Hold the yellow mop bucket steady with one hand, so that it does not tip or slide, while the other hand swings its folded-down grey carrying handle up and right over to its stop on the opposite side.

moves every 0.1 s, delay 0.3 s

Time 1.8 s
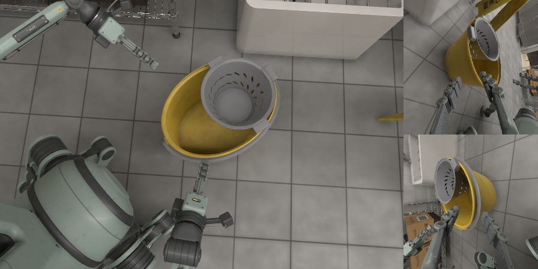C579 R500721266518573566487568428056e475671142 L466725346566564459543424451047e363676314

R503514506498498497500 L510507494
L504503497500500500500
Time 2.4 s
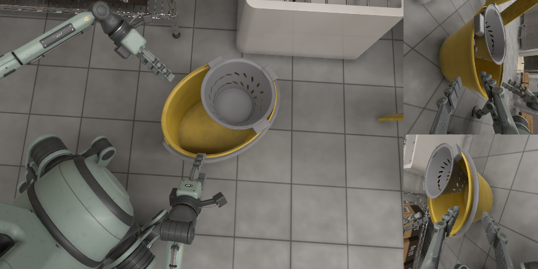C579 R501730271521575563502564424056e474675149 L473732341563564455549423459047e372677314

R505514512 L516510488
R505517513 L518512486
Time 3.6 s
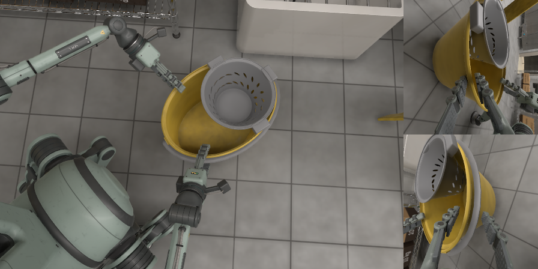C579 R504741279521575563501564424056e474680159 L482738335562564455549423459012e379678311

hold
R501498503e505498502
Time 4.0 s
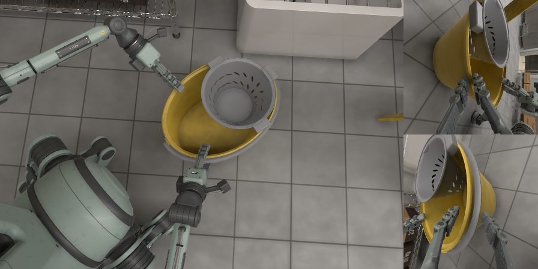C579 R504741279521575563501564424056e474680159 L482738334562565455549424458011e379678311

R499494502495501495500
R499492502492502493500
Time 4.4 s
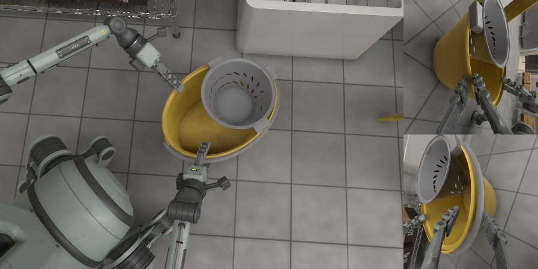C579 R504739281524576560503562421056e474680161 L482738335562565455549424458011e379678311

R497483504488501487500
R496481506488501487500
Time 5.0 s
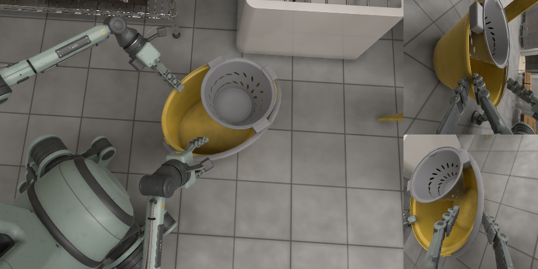C579 R502729283547580538514536408056e469685175 L482738335562565455549424458011e379678312

R487483516491492491473
R488485516492490493500
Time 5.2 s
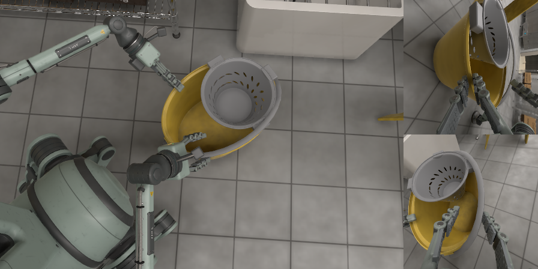C579 R500723286555578531521522405056e470686182 L482737335562565456549424458011e378678312

R488488516493488494474
R487492519495486495500
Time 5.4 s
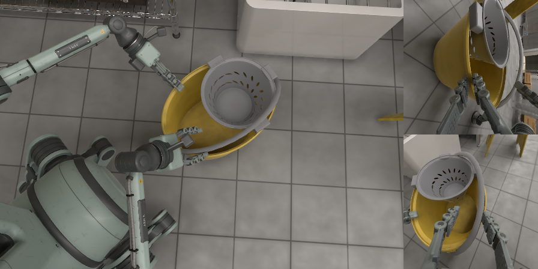C579 R497719289558576529528514405041e470686187 L482737335562565456549424458010e379678312

R486494521495485495500
R485495523496484495500e509495514
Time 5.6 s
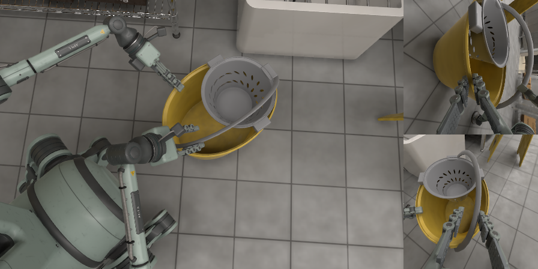C579 R494716293559575530538508408021e471685191 L482737335562564456549424458010e379678311

R485498522496484496500e510495511
R487502520496484496500
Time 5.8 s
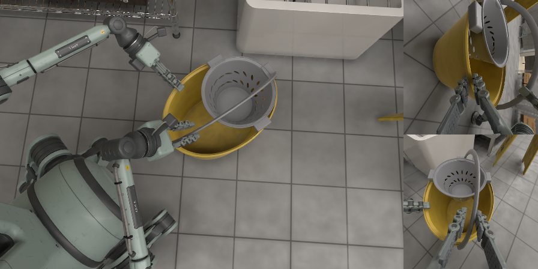C579 R492715297559574533546504411021e472685194 L482737335562564455549423458010e379678311

R488505520497484496500
R487509521497485496500
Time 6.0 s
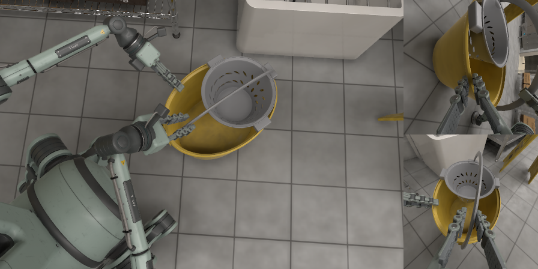C579 R489715302557573538556499417021e474683197 L482737335562564455549423458010e379678311

R486511522497486495516
R490512518497488495500
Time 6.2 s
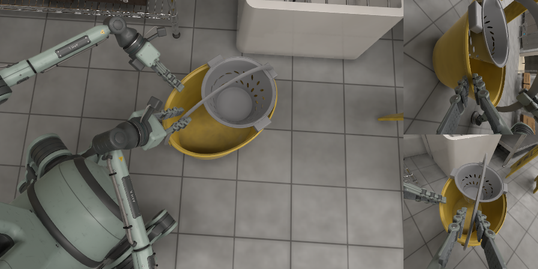C579 R486716306554572543566495425021e476683199 L482737335562564455549423458010e379678311

R496511511497491496531
R500510506497493497500
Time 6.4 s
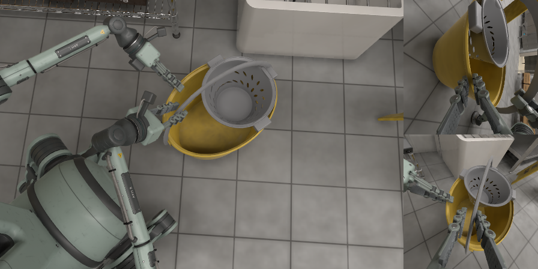C579 R483718311553571547573490432021e476682202 L482737335562564455549423459010e379678311

R501509505497495498532
R502508504498496498500
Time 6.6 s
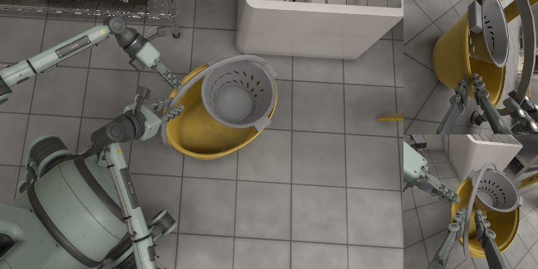C579 R482721314551570549578485439035e476682203 L482737335562564455549423459010e379678311

R501505503498497498500
R501503501
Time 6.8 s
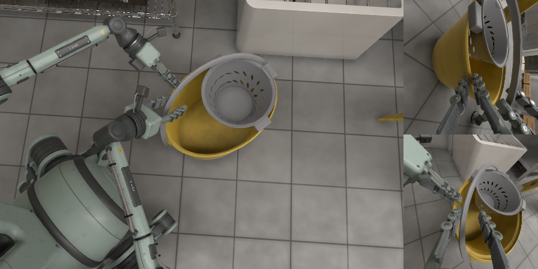C579 R482723315551571549580483442060e477681204 L482737335562564455549423459010e379678311

R500501500500500499500
Re503499500
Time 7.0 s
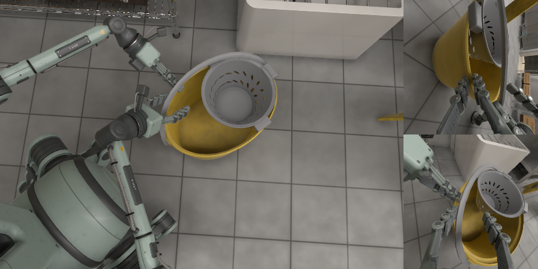C579 R482724316551571549581481444061e477681205 L482737335562564455549423459010e379678311

hold
R501500500
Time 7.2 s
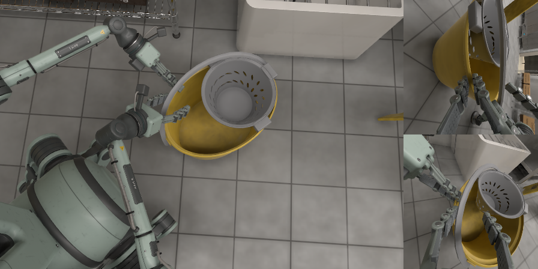C579 R482724316551570549581480444061e477681205 L482737335562564455549423459010e379678311

L500501500500500500537
hold
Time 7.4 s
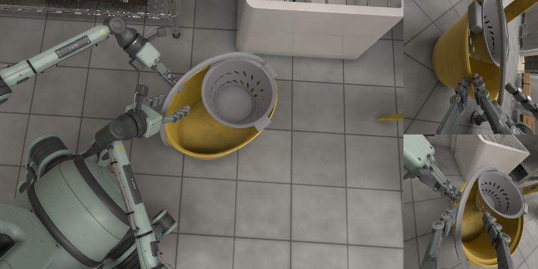C579 R482724316551570550581480444061e478681205 L482737335562564455549423459010e378678311

hold
hold
hold
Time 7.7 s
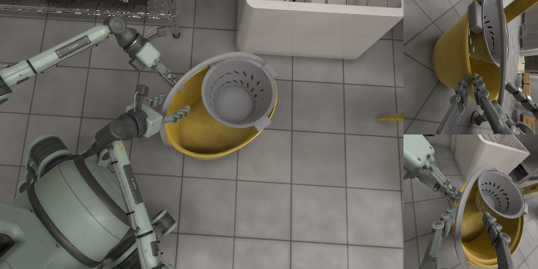C579 R482724316551570550581481444061e478681205 L482737335562564455549423458010e378678311

hold
hold
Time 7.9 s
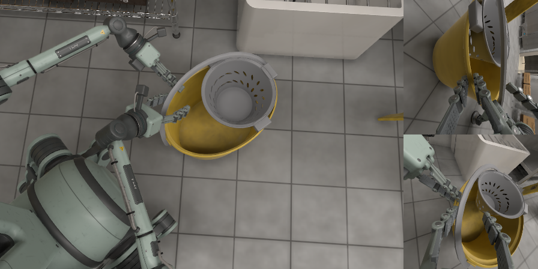C579 R482724316551570550581481444061e478681205 L482738335562564455549423459031e379678311

hold
L500499501
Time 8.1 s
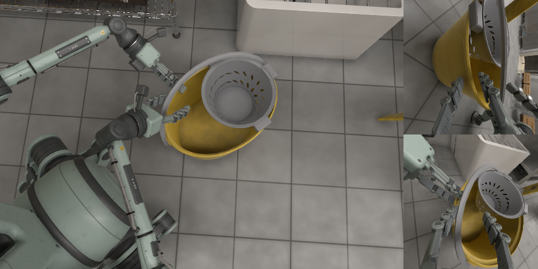C579 R482724316551570550581481444061e478681205 L482738335562564455549423459047e379678311

L495496504
L489493508
L483497512e490499502
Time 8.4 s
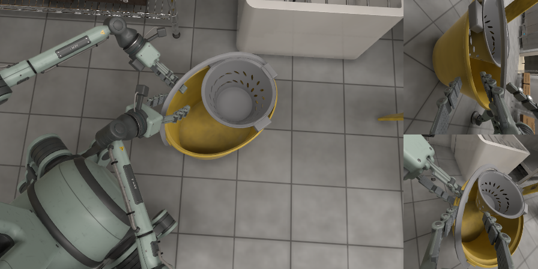C579 R482724316551570550581481444061e478681205 L482738335562564455549423459047e379678311

L480505515e492499502
L483518512e499499502
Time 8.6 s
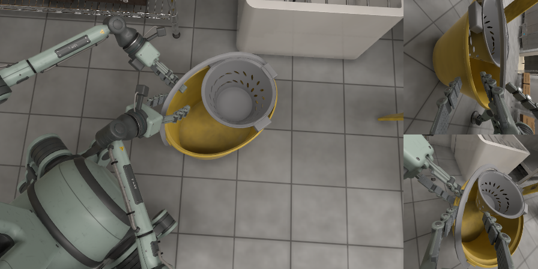C579 R482724316551570550581481444061e478681205 L481736336563564455549423459047e376678312

L490527507e507499500
L497531503
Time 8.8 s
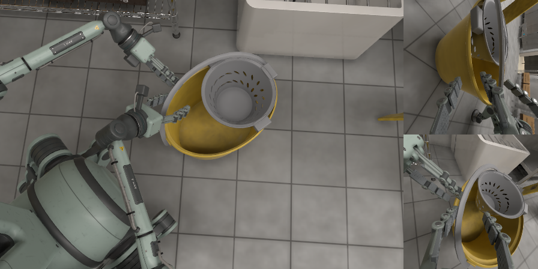C579 R482724316551570550581481444061e478681205 L477736339563564456549423459047e375678313

L500533500
L503533498
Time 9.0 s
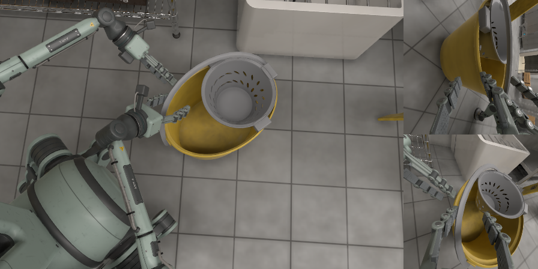C579 R482724316551570550581481444061e478680205 L473741341562564455549423459047e376678313

L505532497
L506527496
